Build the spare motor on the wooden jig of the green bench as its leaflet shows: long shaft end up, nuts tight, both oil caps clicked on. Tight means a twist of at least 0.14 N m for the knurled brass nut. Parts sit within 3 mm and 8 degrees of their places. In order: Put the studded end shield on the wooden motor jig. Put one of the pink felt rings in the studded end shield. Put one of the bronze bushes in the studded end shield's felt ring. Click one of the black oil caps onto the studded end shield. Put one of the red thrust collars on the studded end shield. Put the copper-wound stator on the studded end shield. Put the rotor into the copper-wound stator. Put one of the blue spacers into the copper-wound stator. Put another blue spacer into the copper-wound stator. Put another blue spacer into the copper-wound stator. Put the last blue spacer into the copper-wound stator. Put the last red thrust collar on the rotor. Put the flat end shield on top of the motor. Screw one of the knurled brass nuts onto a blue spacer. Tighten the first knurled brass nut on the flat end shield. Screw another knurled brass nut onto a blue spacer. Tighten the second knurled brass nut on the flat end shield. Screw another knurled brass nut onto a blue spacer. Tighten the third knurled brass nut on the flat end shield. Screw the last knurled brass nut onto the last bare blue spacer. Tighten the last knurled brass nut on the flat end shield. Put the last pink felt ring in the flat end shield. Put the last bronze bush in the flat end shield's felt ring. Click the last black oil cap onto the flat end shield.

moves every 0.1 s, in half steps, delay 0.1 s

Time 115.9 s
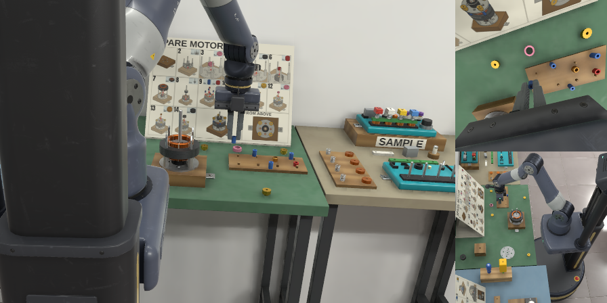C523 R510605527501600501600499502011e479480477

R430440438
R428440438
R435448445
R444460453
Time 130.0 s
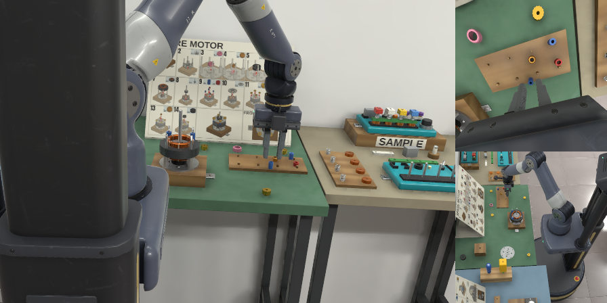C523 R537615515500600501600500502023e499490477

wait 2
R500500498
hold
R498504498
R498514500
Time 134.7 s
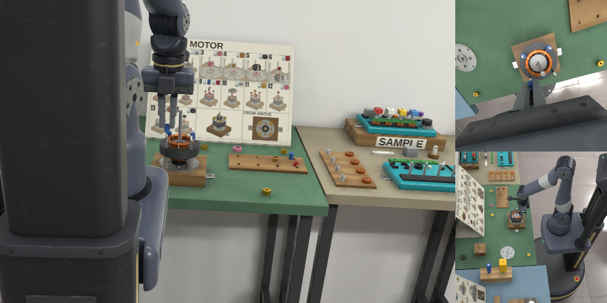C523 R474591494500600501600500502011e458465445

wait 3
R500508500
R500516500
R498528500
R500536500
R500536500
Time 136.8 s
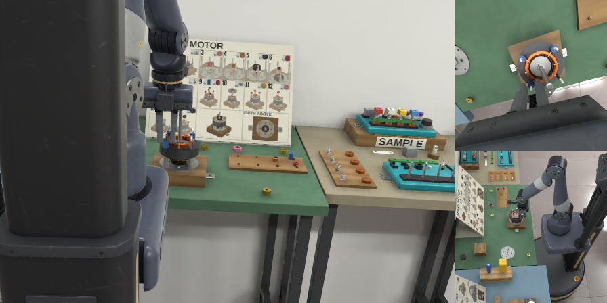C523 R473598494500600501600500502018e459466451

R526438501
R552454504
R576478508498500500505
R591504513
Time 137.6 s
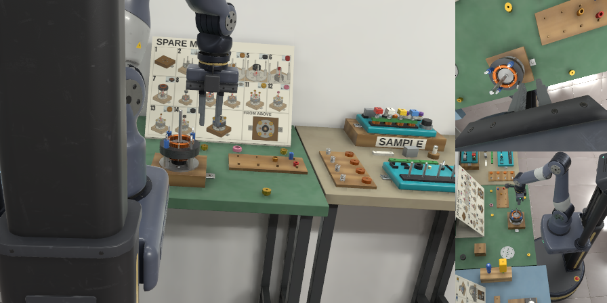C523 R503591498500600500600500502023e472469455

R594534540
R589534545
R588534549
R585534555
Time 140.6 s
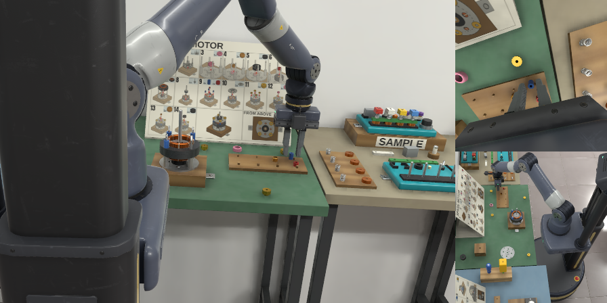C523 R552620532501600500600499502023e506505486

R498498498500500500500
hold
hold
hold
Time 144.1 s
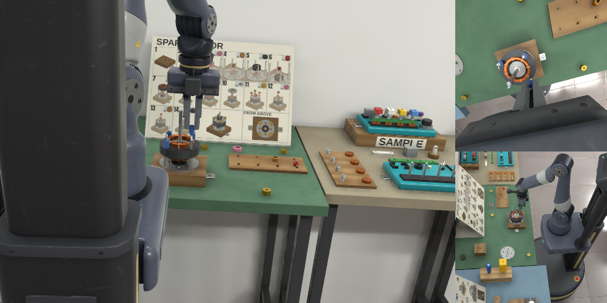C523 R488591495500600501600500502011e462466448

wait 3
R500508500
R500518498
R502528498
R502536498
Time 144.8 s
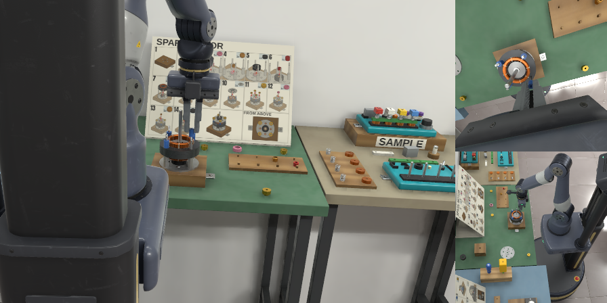C523 R488595494500600501600500502011e464467451

R500536500
R500528500
R500514500
hold
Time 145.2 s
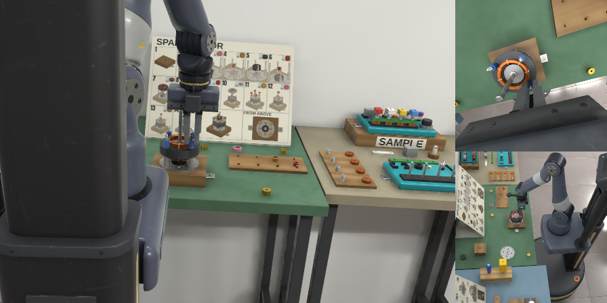C523 R488601494500600500600500502011e467468457

hold
R500500500500500500510
R500500500500500500507
hold
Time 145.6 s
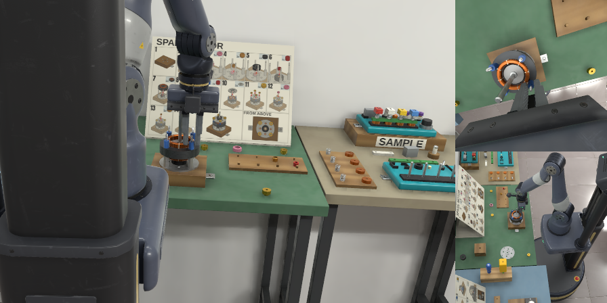C523 R488601494500600501600500502018e467468457

hold
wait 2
R500480498
R502462500
R513452505
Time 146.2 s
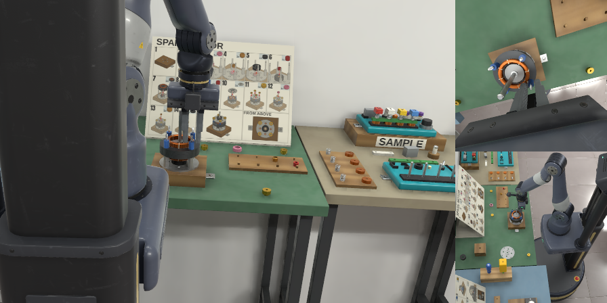C523 R488598494500600501600500502018e466468455

R530460512
R558484525
R581514536500500500507
R592530540
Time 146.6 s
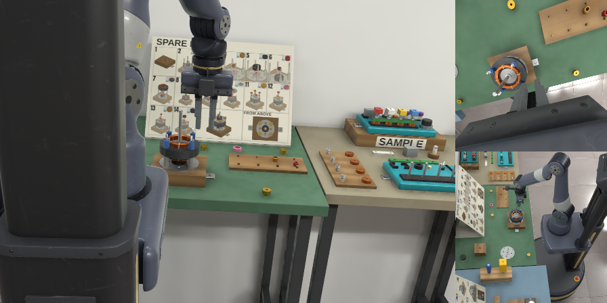C523 R499593499500600501600500502023e469468455

R594534540
R594534540
R594534540
R596536540
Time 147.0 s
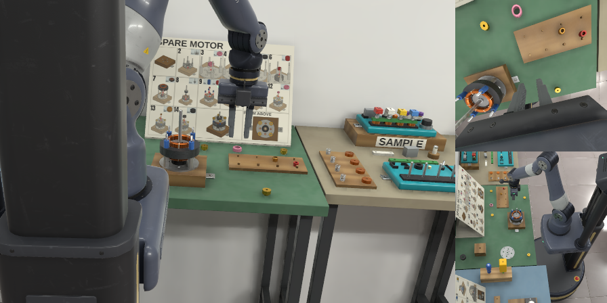C523 R520601508500600501600500502025e484477466

R594536540
R594534540
R592534540
R590534539
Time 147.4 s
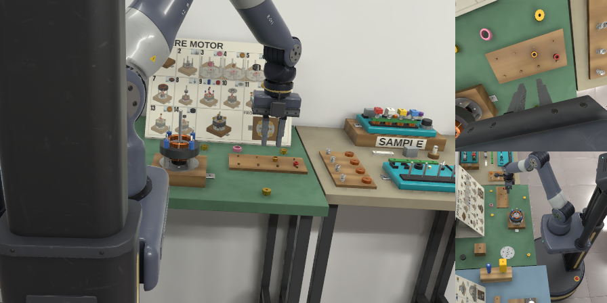C523 R541608516500600500600500502025e498488475

R583536536
R556534525
R528532513
R509518504
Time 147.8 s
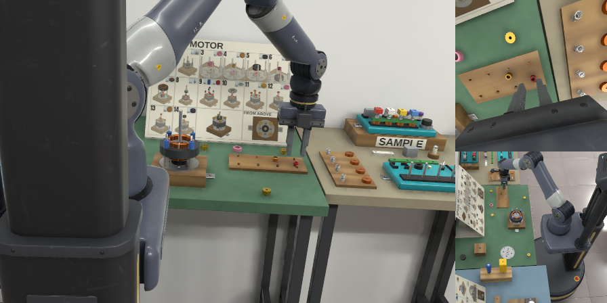C523 R554616521500600500600500502025e507499480

hold
hold
hold
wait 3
R496498499
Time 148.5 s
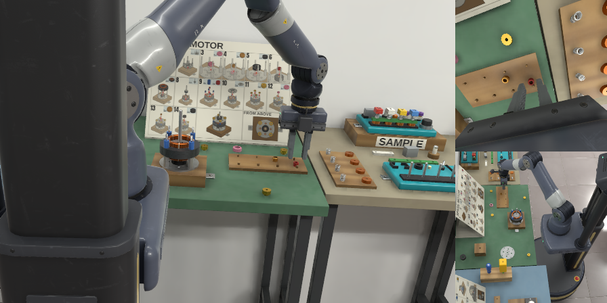C523 R554617521500600501600500502025e507500480

hold
R498498498
R500498498
hold
hold
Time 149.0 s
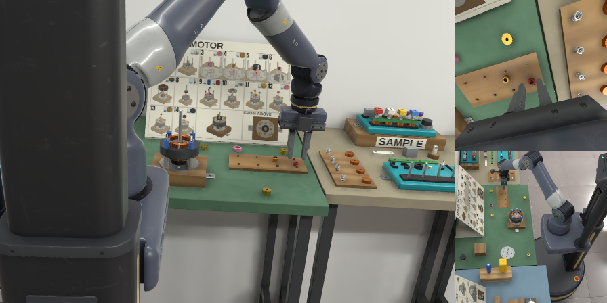C523 R554617521500600501600500502025e507500480

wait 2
R500508500
R500518498
R500522498
R500516500
R500508500
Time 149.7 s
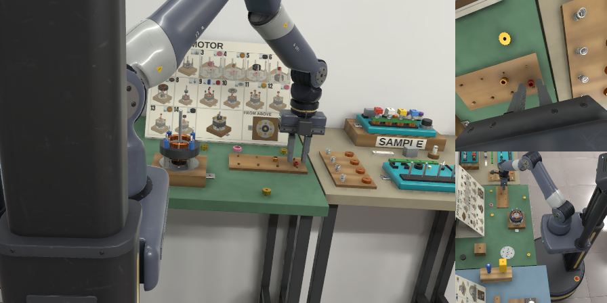C523 R554620521500600501600500502025e508502481

hold
hold
R498498498500500500475
hold
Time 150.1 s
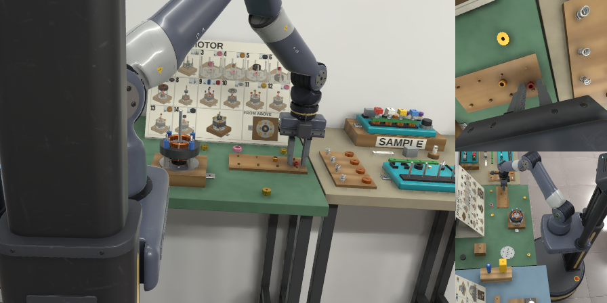C523 R554621521500600501600500502024e509502481

hold
hold
hold
hold
R496482499
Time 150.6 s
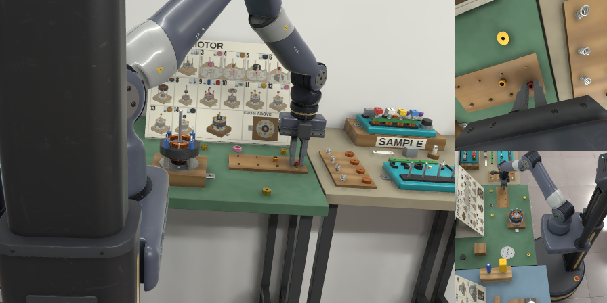C523 R554621521500600501600500502013e509502481

R488464498
R463450489
R439446480
R421444475
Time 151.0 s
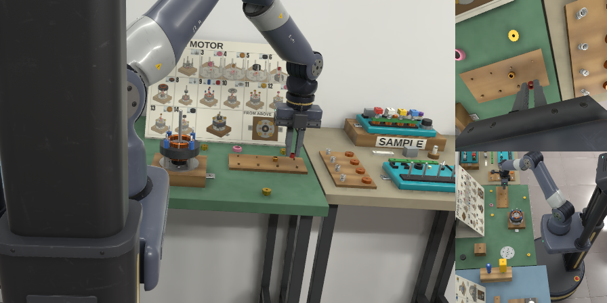C523 R547612519501600501600499502013e502493478

R413448474
R411448473
R413448474
R413450474
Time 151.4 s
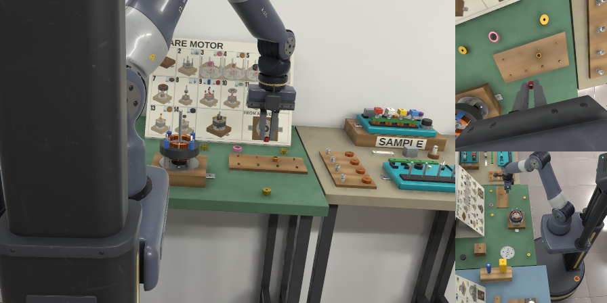C523 R530602515501600501600499502013e491483472

R413450474
R411448473
R413448474
R415448474
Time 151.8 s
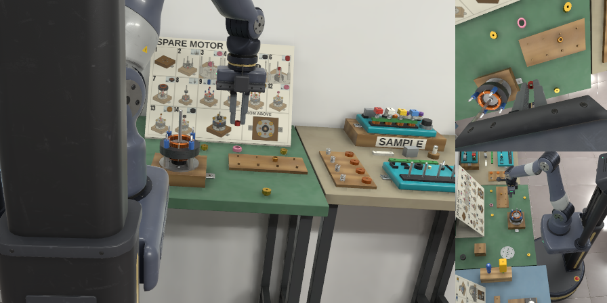C523 R509589509501600501600499502013e473470459

R413448476
R413450476
R417452474
R425458478
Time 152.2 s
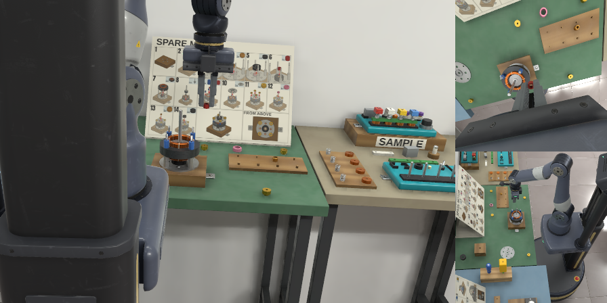C523 R490578504501600501600499502013e460465445

R436470482
R457494488
R481514494
R496514499
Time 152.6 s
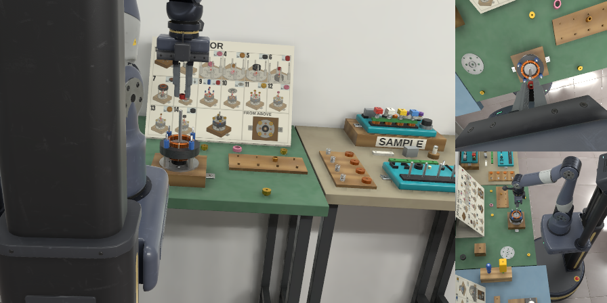C523 R480576501501600501600499502013e456464439

hold
R500500500
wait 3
R502500500
hold
R502500500
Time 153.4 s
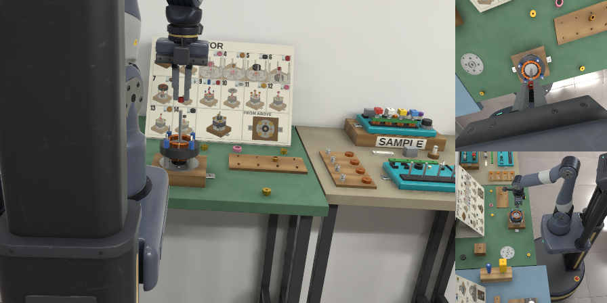C523 R480577501500600501600500502013e457464440

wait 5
R500514500
R500526500
R500526500
R500522500
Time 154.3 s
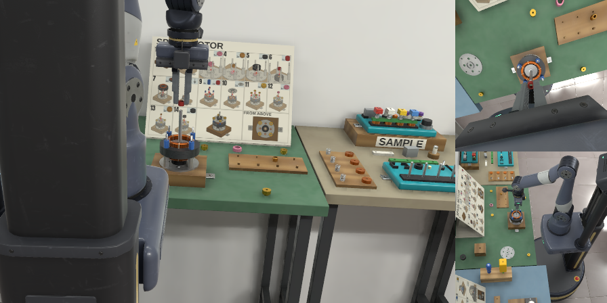C523 R480580501500600501600500502013e458465443

R500528500
R500536500
R500544500
R500552498
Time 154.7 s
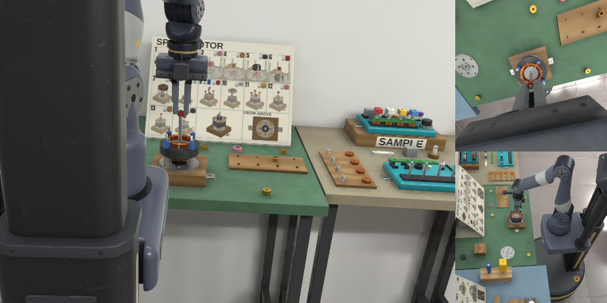C523 R480587502500600501600500502013e460466450

R500554498
R500552500
R500538500
R500522500
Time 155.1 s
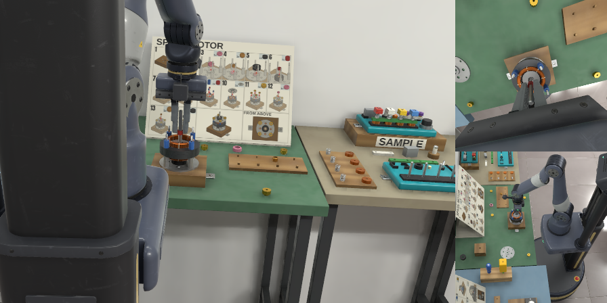C523 R480599502500600501600500502013e464469459

R500510498
hold
hold
hold
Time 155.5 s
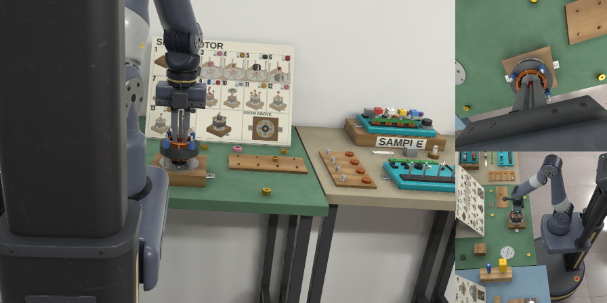C523 R480601501500600501600500502013e464469461

R500500500500500500510
R500500500500500500507
hold
hold
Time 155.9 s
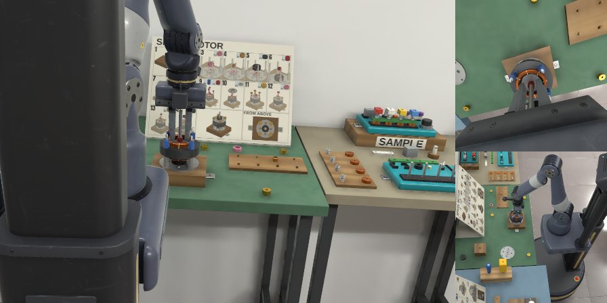C523 R480601501500600501600500502020e464469461

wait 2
R502480500
R502454500
R500426498
R498410500
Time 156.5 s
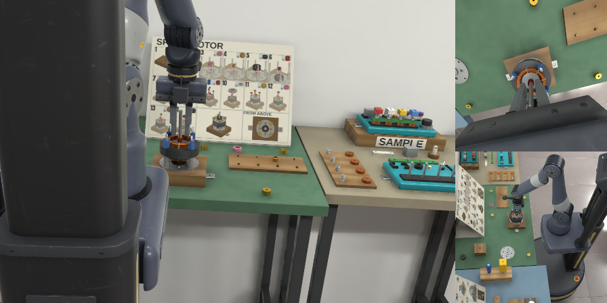C523 R480594502500600501600500502020e461466452

R487416504500504500500
R470436507498506500500
R444478514498506502500
R423518520500508502523
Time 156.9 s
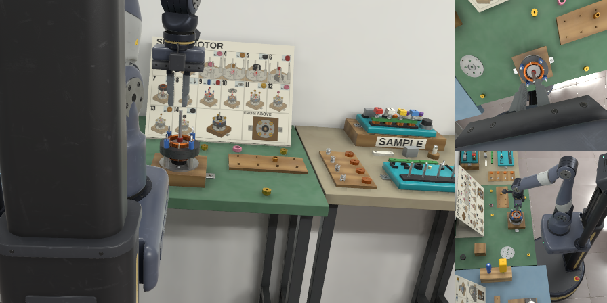C523 R476578503501600501600499499020e456464441

R410544524500510500500
R408552525500510500500
R406554523500510502500
R406554523502510502500
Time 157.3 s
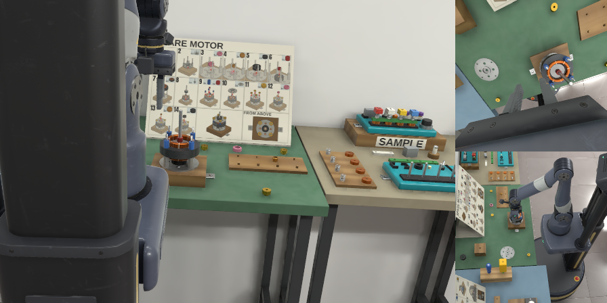C523 R456588508501600500600499492043e453466453

R408556525502510502500
R408556525500510502500
R406556525500510502500
R408558523502510502500
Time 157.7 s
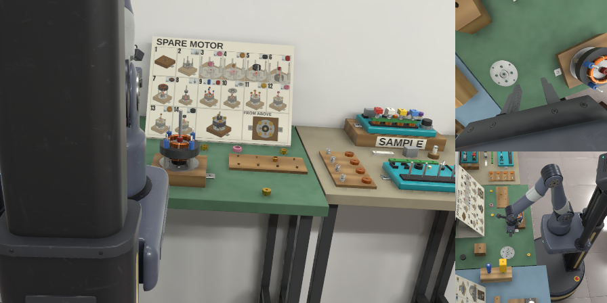C523 R436600514501600500599499484043e444472468

R421566520502510502500
R436572516502510500500
R459564511502508500500
R481548505
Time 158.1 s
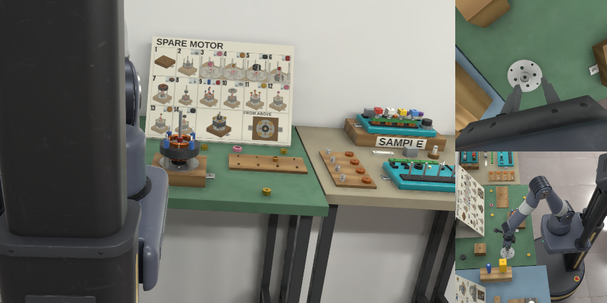C523 R420614519501600500597499477043e433481481

R496524501500502502500
R502508500
hold
hold
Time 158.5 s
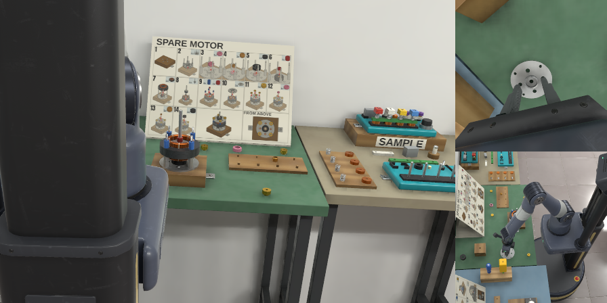C523 R419619519500600500597500476043e432484484

R500498498
hold
hold
R500498498
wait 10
R502510498
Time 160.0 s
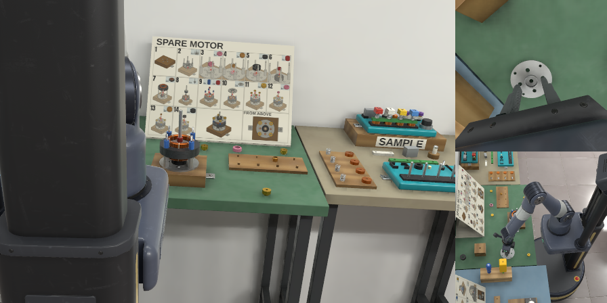C523 R418619519500600500597500476043e432483484

R502518498
R500520498
R500516498
R502510498
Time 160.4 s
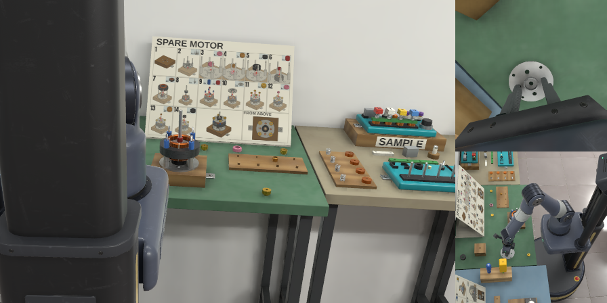C523 R418623519500600500597500476043e431486486

R502502498
hold
R500498500500500500460
R500500500500500500460
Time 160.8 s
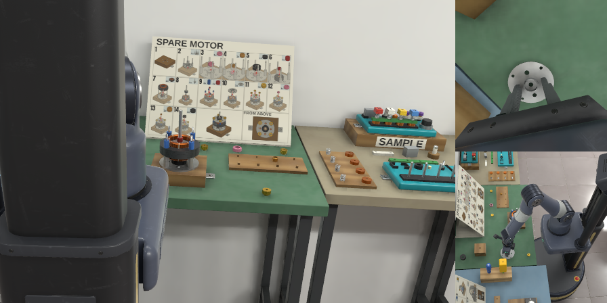C523 R418623519500600500597500476039e431486487

R502500498500500500461
hold
hold
hold
hold
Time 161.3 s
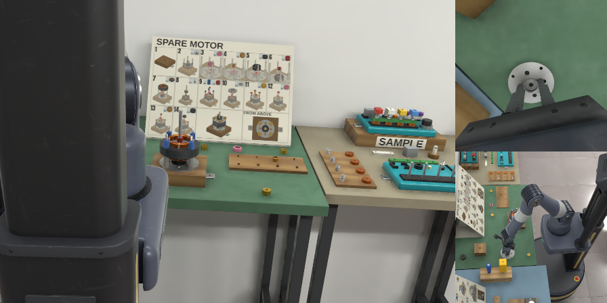C523 R419623519500600500597500476030e431486487

hold
hold
R502500500
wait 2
R507482497502498500500
R517460495502496500500
R541442487500494500500
R565434482500492500500
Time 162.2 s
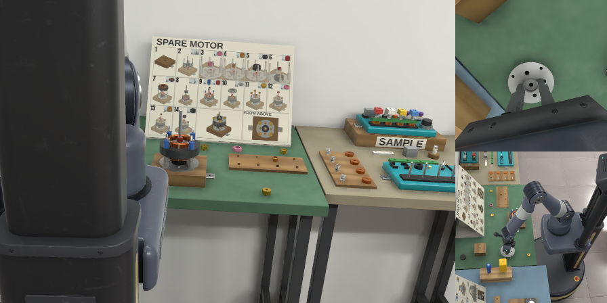C523 R423616518500600501598500479030e435481481

R579430478500492500500
R584430477498492500500
R584430477498490500500
R584430477500490500500
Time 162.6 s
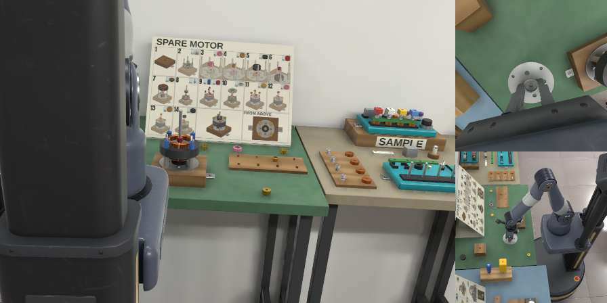C523 R438603513499600500599501484030e445473470

R584430477500490498500
R584430477500490498500
R583432479498490498500
R583432479498490498500
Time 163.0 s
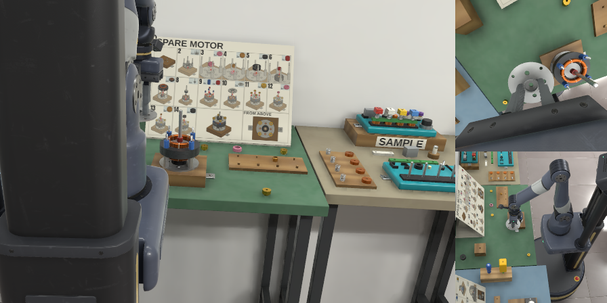C523 R458585508499600501600501492030e454465449

R585434479500492498500
R585442479500492500500
R575472481498492500500
R560504485498494498500
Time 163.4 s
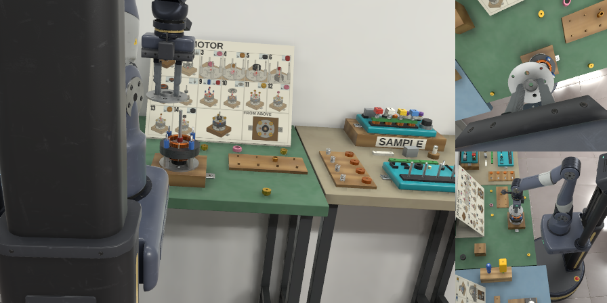C523 R476574503499600501600501499030e456464438

R536526493498494498500
R515534497
R504524499
hold
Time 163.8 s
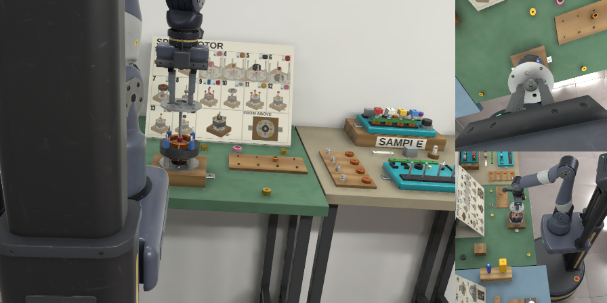C523 R481580501500600500600500501030e458464443

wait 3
R500500500
R500500502
hold
hold
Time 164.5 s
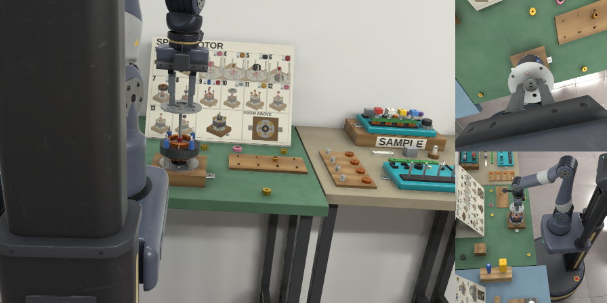C523 R480580502500600500600500501030e458465443

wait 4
R500506498
R500514498
R500522500
R500528500
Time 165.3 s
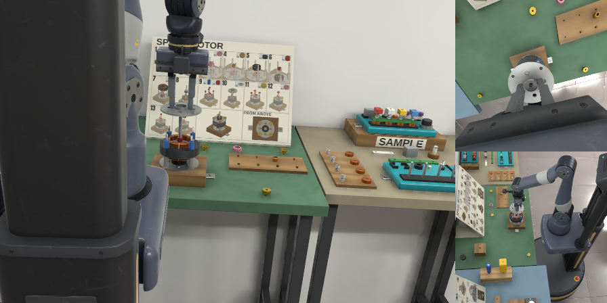C523 R480583502500600500600500501030e459465445

R500538498
R500546498
R500542500
R500530500
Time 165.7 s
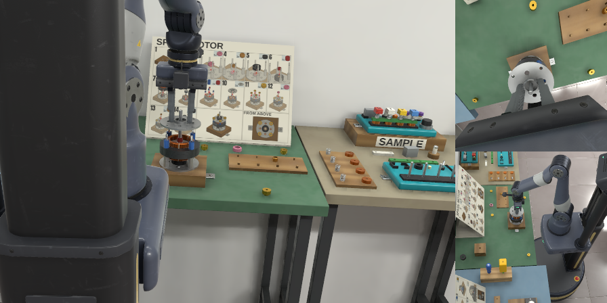C523 R480592502500600500600500501030e462467453

R500524498
R500520500
R500518500
R500514500
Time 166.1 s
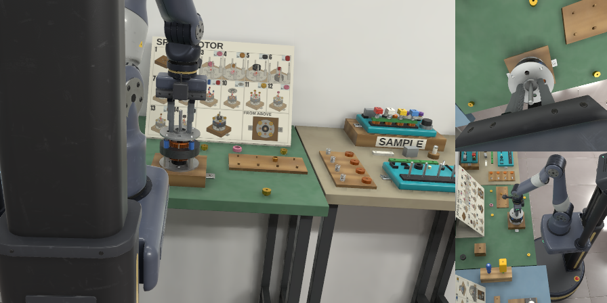C523 R480597502500600500600500501030e463468457

R500508498
hold
hold
R500502500500500500510
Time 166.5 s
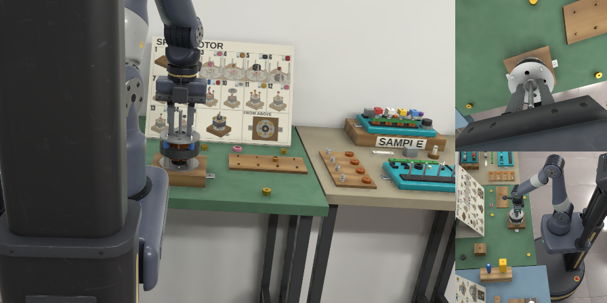C523 R480598501500600500600500501030e464468458

R500502500500500500507
hold
hold
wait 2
R500482500
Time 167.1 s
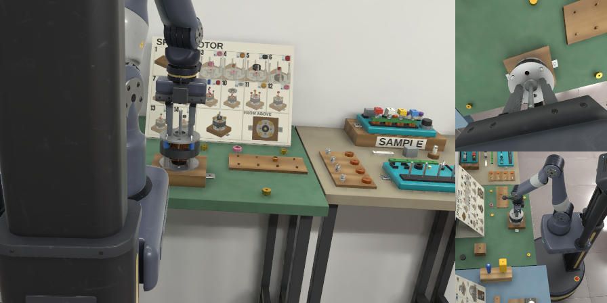C523 R480598502500600500600500501037e464468458

R501464506
R498462532
R497476560500500500494
R501502582
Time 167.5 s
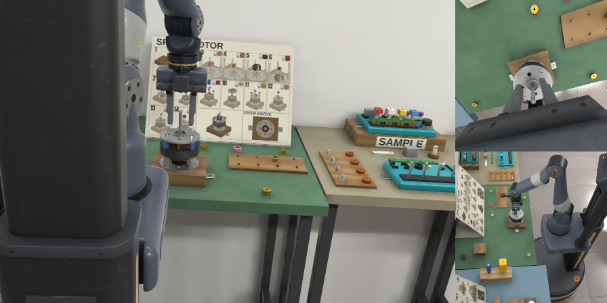C523 R480592508500600500600500501036e462468457

R509524591
R519536593
R527540593
R537546586
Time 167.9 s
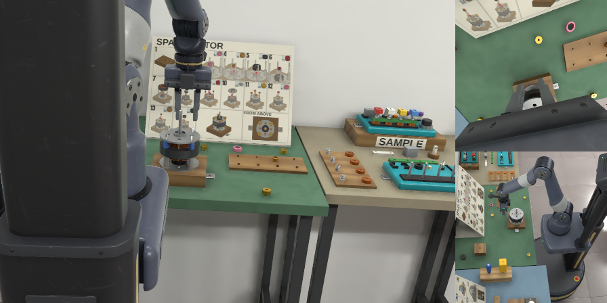C523 R484599529500600500600500501031e467476475

R543552575
R542562561
R534568545
R524560525
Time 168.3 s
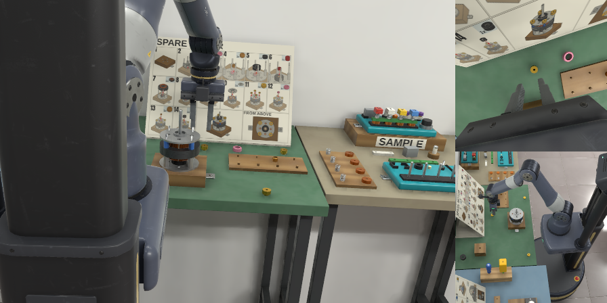C523 R493612542500600499600500501031e474489490

R511544508
R504520501
R500506498
hold
